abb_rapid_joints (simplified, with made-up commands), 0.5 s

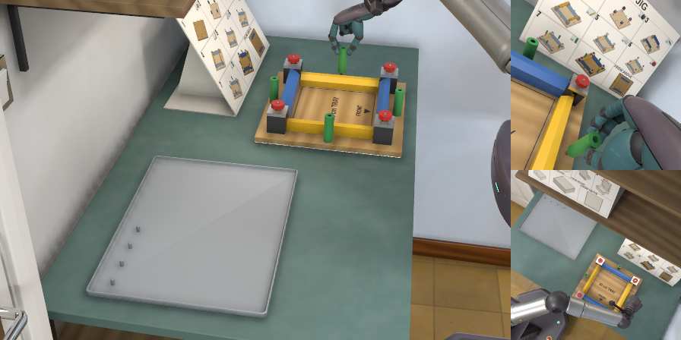R joints 47 67 -35 55 80 56 -87, 476 -563 907, 5 -1 -100, 97 -23 5, 11, tips 14 34 123, 24 62 125, 5 58 124, -10 43 56, -22 42 51. Torso joints 698. Base. Camera 405 1231 1755, 14 -81 -57, -99 -17 0
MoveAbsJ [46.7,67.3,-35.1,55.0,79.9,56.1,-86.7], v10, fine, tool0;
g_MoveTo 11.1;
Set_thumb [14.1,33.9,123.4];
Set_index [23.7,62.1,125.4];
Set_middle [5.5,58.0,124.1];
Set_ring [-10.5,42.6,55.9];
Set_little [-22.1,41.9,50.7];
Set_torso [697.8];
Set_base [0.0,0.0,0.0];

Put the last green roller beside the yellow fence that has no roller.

MoveAbsJ [47.3,69.5,-33.4,55.0,81.0,54.0,-88.9], v60, fine, tool0;
g_MoveTo 0.0;
Set_thumb [15.9,51.7,116.7];
Set_index [21.3,48.4,120.5];
Set_middle [5.5,52.0,121.3];
Set_ring [-10.6,42.8,55.8];
Set_little [-21.7,42.0,50.8];
